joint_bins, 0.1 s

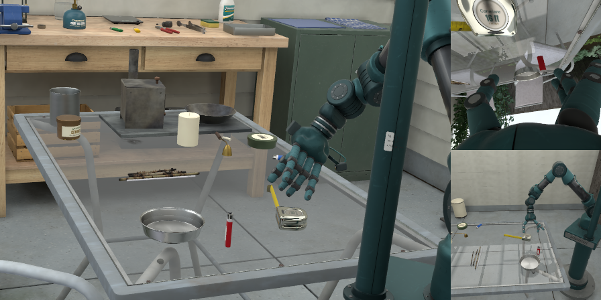R joints -35 41 106 -45 31 -152, 327 467 129, -43 44 -79, -82 -55 14, 101, tips 0 -61 145, 35 103 129, 12 58 147, -12 58 147, -35 103 129. Camera -1286 6 703, 90 34 -29, 37 -92 8

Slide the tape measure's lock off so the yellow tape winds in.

130 129 123 133 135 121 205 128 128 128 128 128 128 128 128 128 128 128 128 128 128 128
